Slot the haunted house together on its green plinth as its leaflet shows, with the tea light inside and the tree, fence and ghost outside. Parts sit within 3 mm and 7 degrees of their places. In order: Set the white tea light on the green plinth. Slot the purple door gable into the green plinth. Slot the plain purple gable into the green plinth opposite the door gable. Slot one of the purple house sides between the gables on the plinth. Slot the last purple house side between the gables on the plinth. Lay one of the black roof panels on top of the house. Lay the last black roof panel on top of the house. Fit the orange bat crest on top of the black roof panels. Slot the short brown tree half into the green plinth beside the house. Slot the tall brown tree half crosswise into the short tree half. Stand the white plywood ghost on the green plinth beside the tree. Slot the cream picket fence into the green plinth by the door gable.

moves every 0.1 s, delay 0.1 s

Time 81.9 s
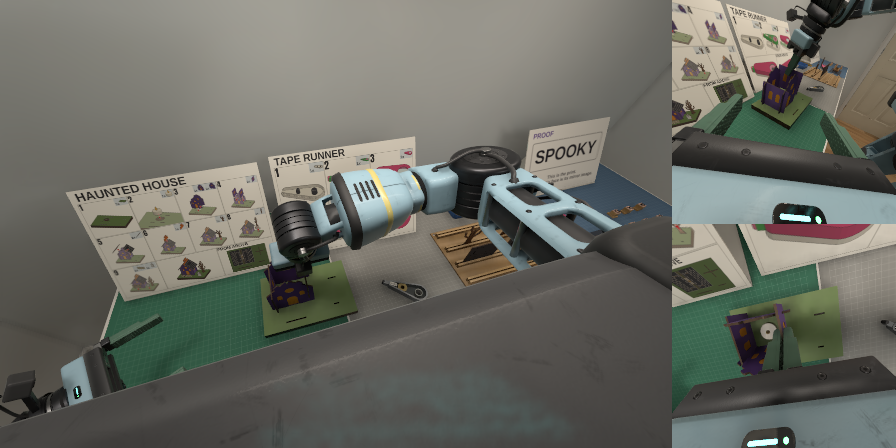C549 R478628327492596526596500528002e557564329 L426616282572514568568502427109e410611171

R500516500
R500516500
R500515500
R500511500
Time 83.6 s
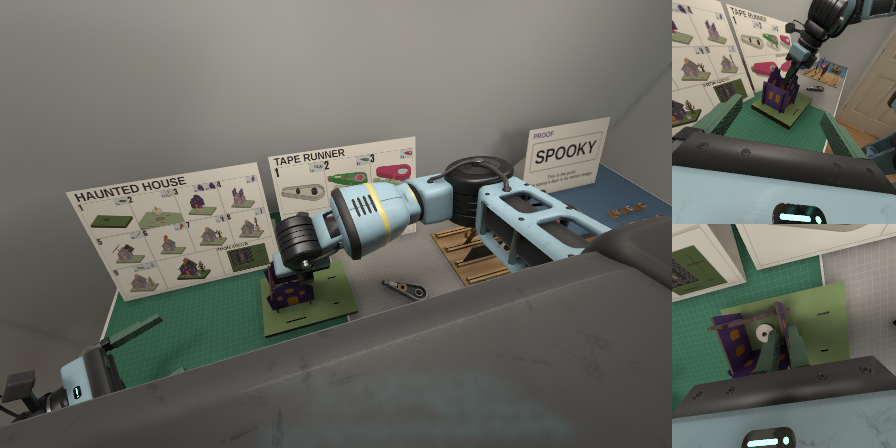C549 R479633326492596526596501528014e557568328 L426616282572514568568502427109e410611171

R510461495500503501500
R518460501501506503500
R528465508502509505503
R536474516503512506500
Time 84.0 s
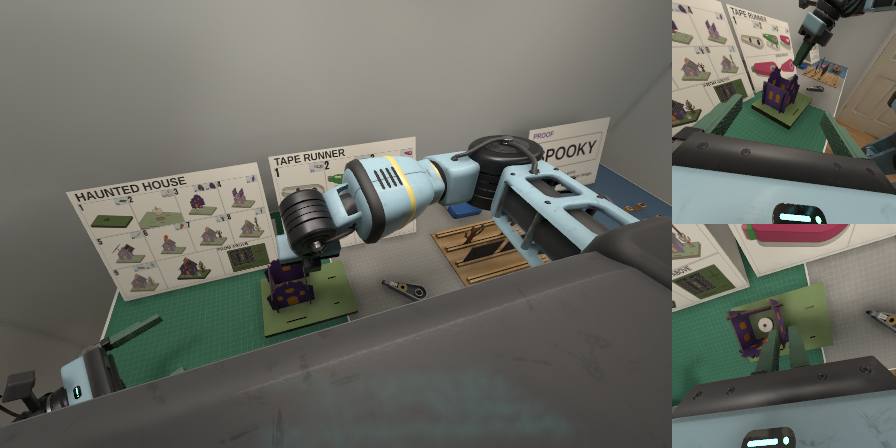C549 R487614326489595529598505519017e567558330 L426616282572514568568502427109e410611171

R542484521503515507500
R545490523502516508500
R547494523502517507505
R547497521502517507500
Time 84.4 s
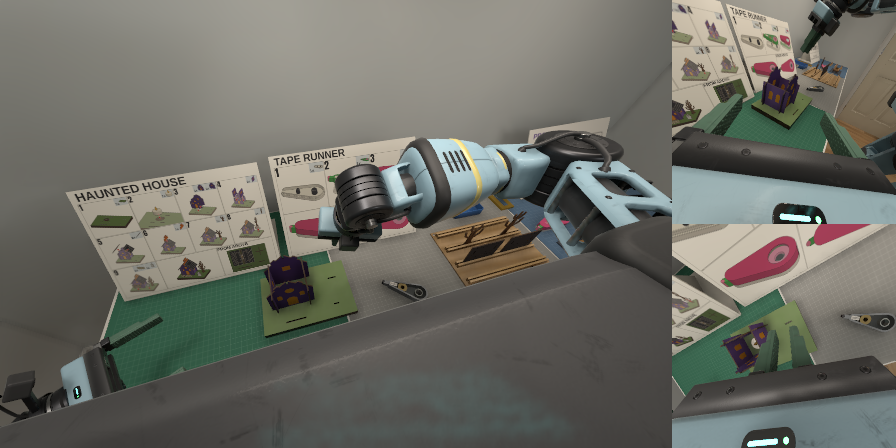C549 R506609335486593535599516496022e590556325 L426616282572514568568502427109e410611171

R549500519501517506500
R550502517501517505500
R551504515500518504505e543494471
R551504513499518504500e539493470
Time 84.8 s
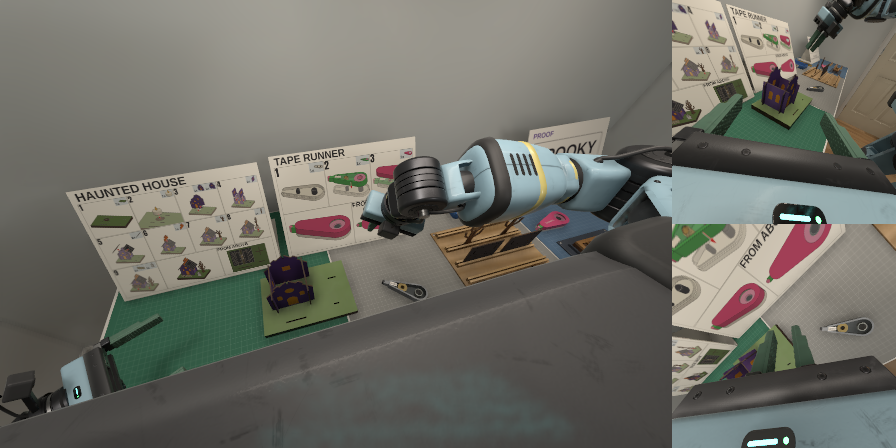C550 R528610343489591539593524471027e611555313 L426616282572514568568502427109e410611171

R551504512499517503500e536494469
R552507509498517503500e532495468
R551506508497518503500
R550507507495518502500
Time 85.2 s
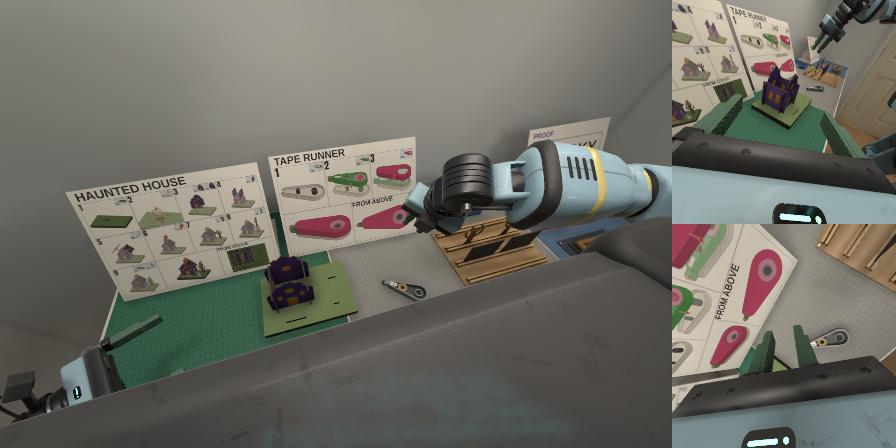C549 R551612347494592539580527447027e626552299 L426616281572514568568502427109e410611171

R550507506494517502500
R549507504493516502500
R547507503492516503500
R545507503491516503500
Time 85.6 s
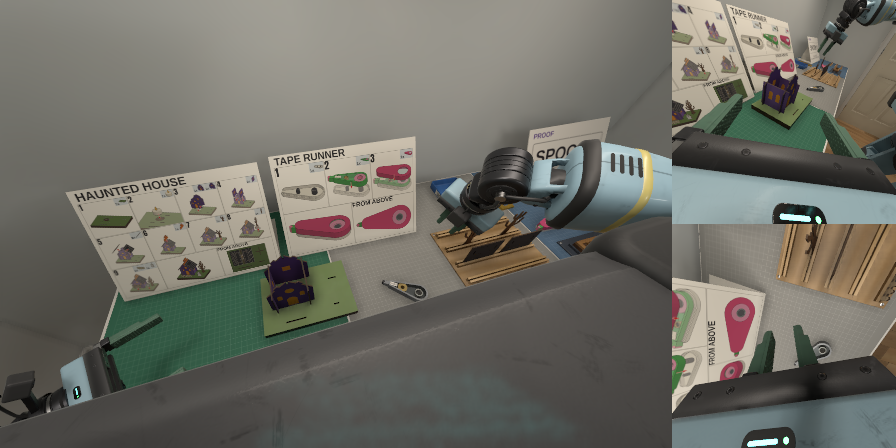C549 R572615349499596529563523426027e634549288 L426616281572514568568502427109e410611171

R543508502490515502500
R541508501489514501500
R540508501489514501500
R539509501489514501500
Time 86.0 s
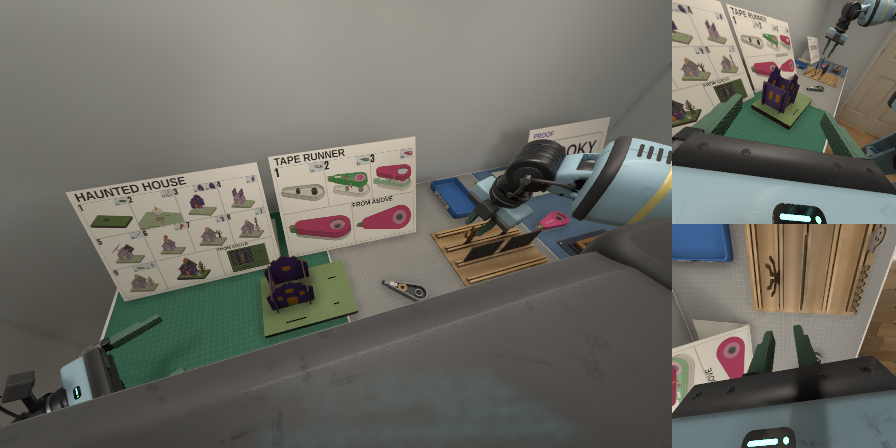C549 R591618350501599514544512411027e636548283 L426616281572514568568502427109e410611171

R536513500489513501500
R531519500490511500500
R521522500493507500500
R509521500497503500500
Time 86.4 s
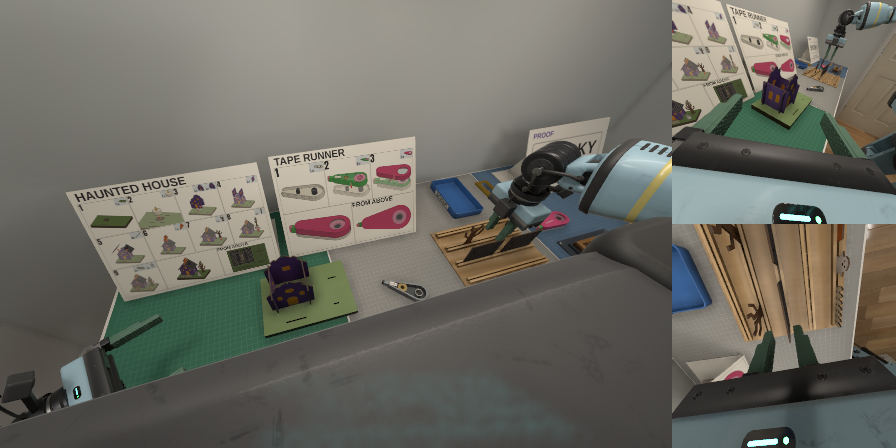C549 R604626350501600499529499404027e635549284 L426616281572514568568501427109e410611171

R503516499
R500510500
R500505500
hold
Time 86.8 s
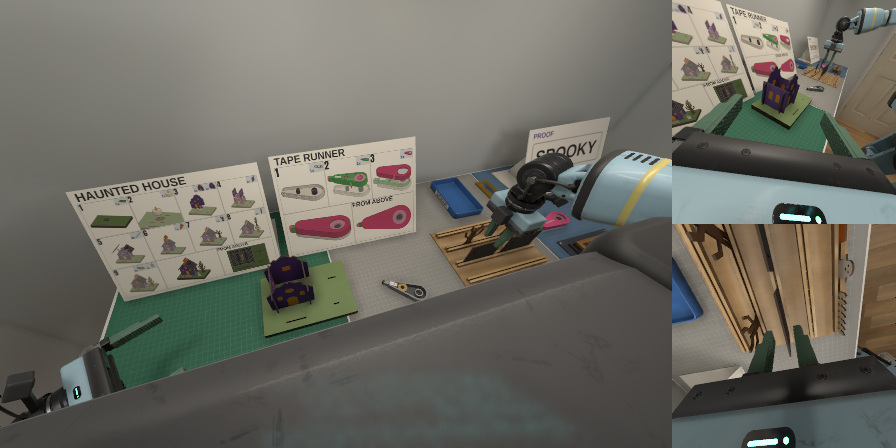C549 R605631350501600498528498404027e635551285 L426616281572514568568502427109e410611171

hold
hold
R500510500
R500520500
R500523500
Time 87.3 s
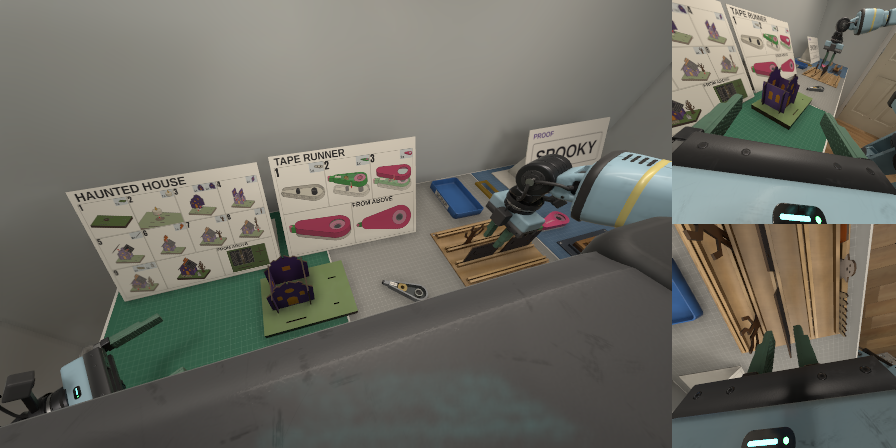C549 R605633350501600499528498404027e635551285 L426616282572514568568502427109e410611171

R500519500
R500511500
R500504500
hold
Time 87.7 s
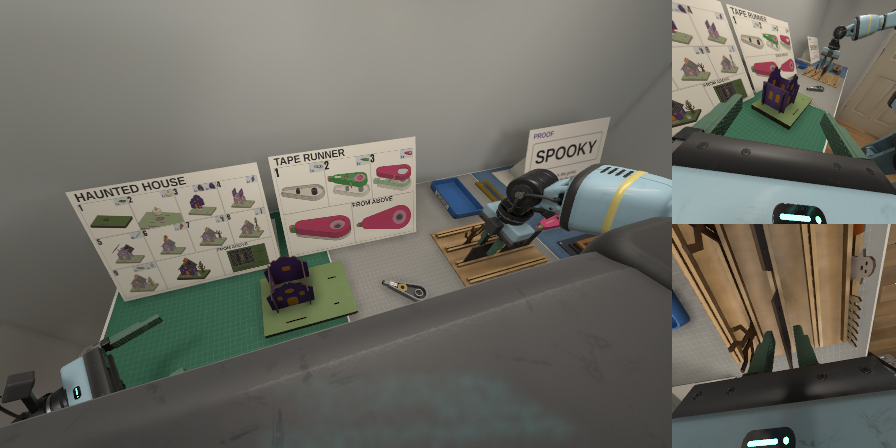C550 R605641350501600498528498404027e633553287 L426616281572514568568502427109e410611171

R500500500500500500473
hold
hold
hold
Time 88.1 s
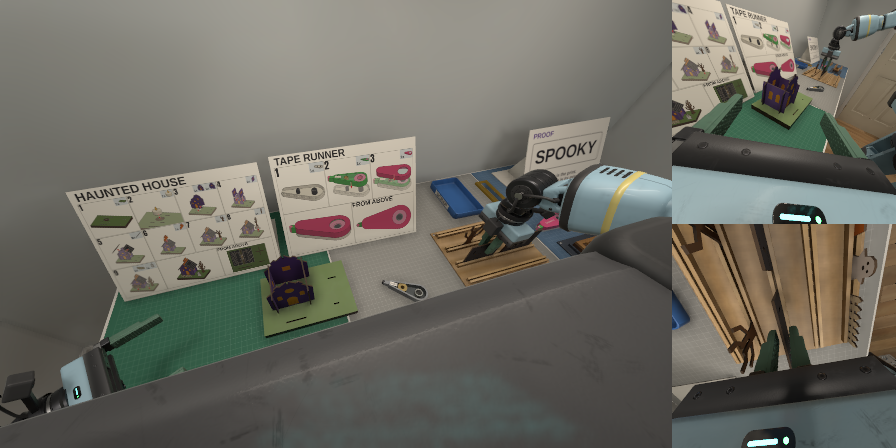C549 R604641350501600498528498404009e633553287 L426616281572514568568502427109e410611171

hold
hold
R500490500
R499479500
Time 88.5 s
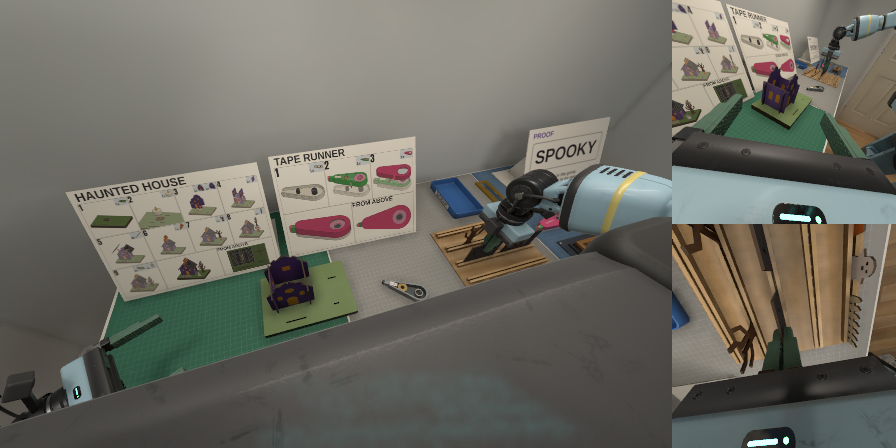C550 R604639350501600498528498404002e634553287 L426616281572514568568501427109e410611171

R496469500501501500500
R490464499502503500500
R478461499505506500500
R467463498507509501500
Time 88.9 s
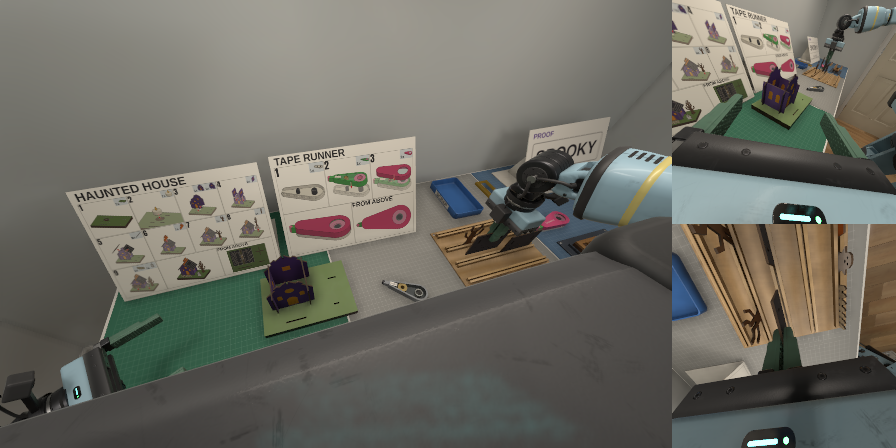C549 R599624350501600503524503403002e636549283 L426616281572514568568502427109e410611171

R460467497508511501500
R455472497509513502500
R452477497509513503500e495496511
R451480496509513504500e492498515
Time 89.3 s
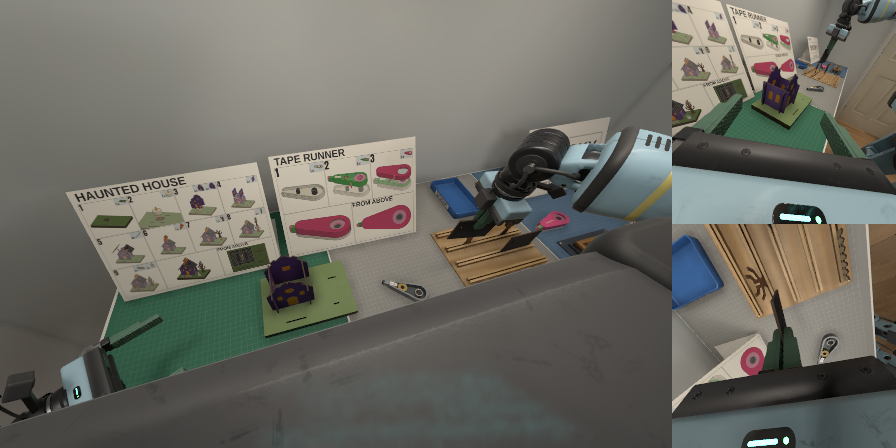C549 R581611348500599516505516401002e635548285 L426616282572514568568502427109e410611171

R449480496508514505500
R450483494506514506500
R449483494506514507500
R449484493505514508500
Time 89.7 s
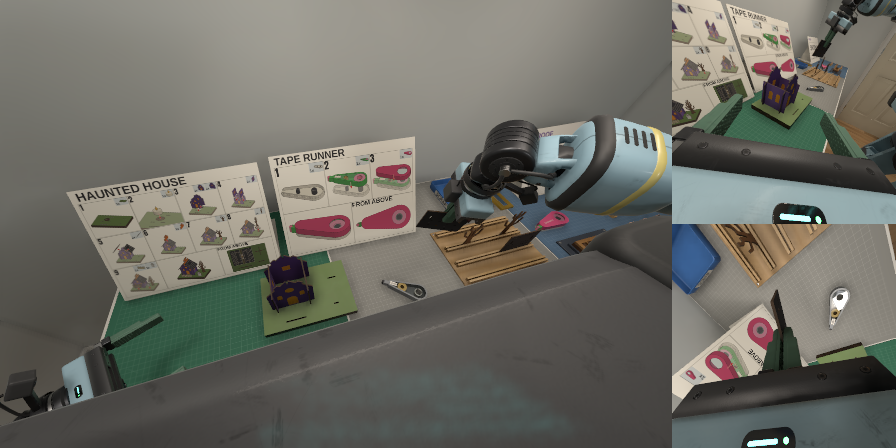C549 R558603346496596527483526405002e629549296 L426616282572514568568501427109e410611171

R449485492503513508500
R449486491502513509500e473500531
R448487490501513510500
R448487488499513510500
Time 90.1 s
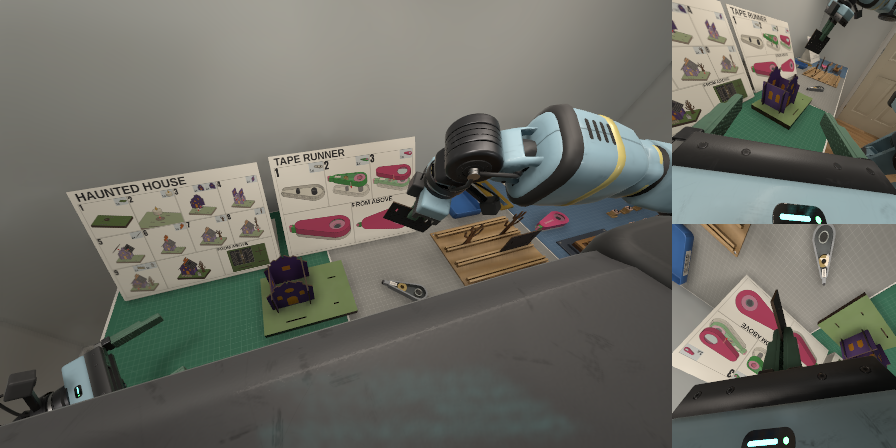C549 R538598343490594532463527411002e620550306 L426616282572514568568501427109e410611171

R448489487498513511500
R448490486497514511500
R449492485495513512500e462502524
R450493485493512512500e463502520
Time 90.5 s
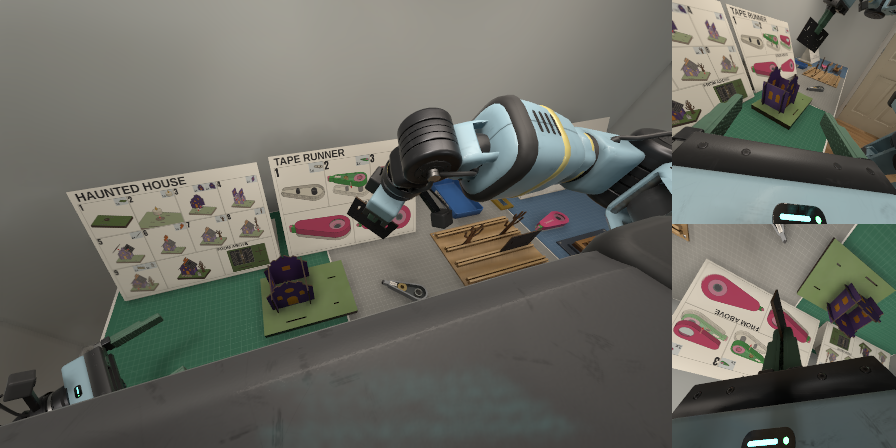C549 R512592336480593531440513421002e600551321 L426616282572514568568501427109e410611171

R452495485492512512500e464506517
R453496484491511512500e466508513
R456500485490510512500e469511510
R457501486489510512500e472512507
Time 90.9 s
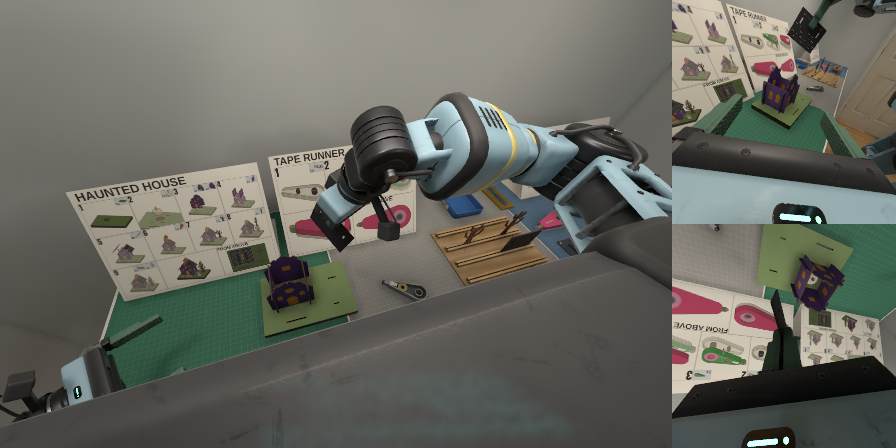C550 R494591330469592523429494430002e588554326 L426616282572514568568502427109e410611171

R460505486488509511500
R461506487488508511500
R463509488487507511500
R464511489486506511500
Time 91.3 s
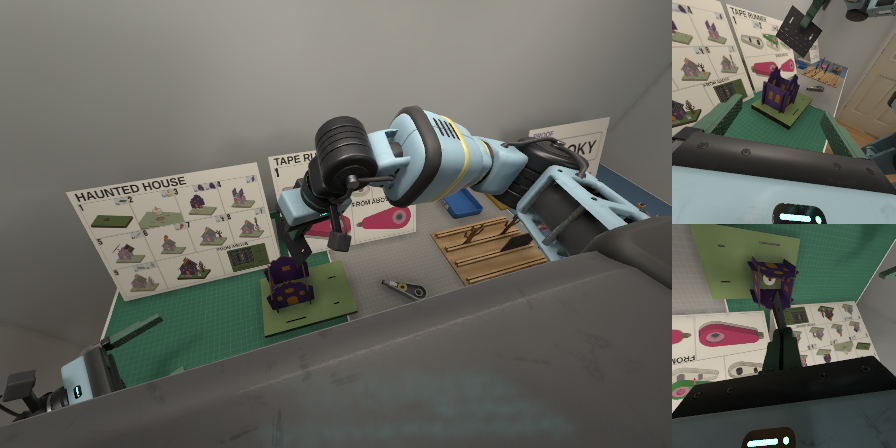C549 R474594323455589509423467446002e574562328 L426616282572514568568501427109e410611171

R466514491486506510500
R468516492486506510500
R470519493486505510500
R472522494485505510500
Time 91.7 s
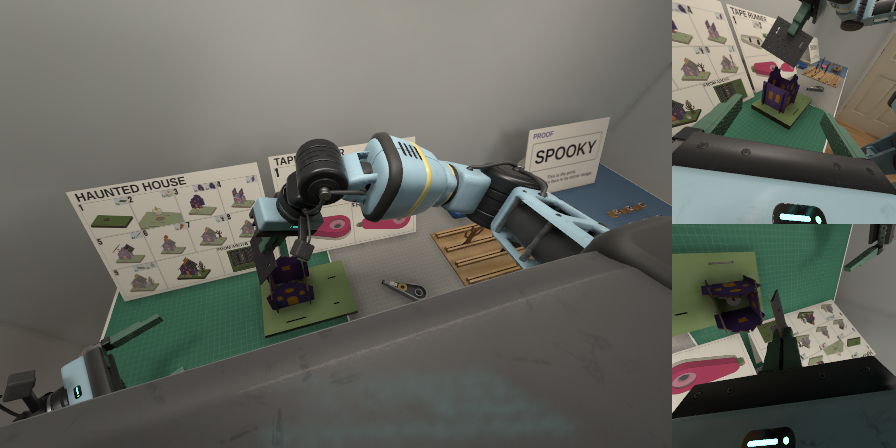C549 R460601319442582495426445462002e567573326 L426616282572514568568502427109e410611171

R478528496485504509500
R486532498487503508500
R499532502491502506500e510521488
R511529504495502504500e517514490
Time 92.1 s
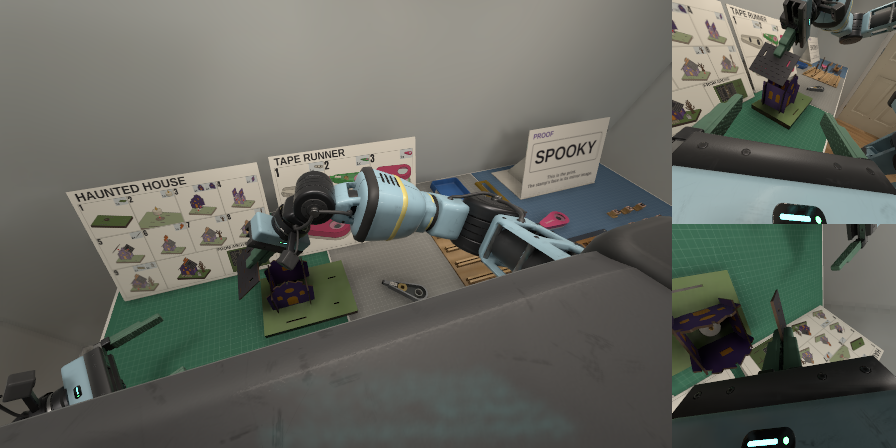C550 R454614319433572483431431478002e567585321 L426616282572514568568502427109e410611171

R516523505498501502500
R515518504
R511511503
R506507502
